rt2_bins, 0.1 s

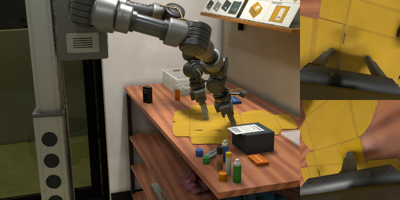R 631 -55 806, 39 22 -90, -17 -94 -30, 0. L 552 120 797, 26 -4 -97, -17 -99 0, 100. Base. Camera 148 -1831 1406, 8 96 -26, 100 -9 -3

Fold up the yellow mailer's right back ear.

0 127 124 131 127 128 128 255 128 128 128 128 128 128 23 128 128 128
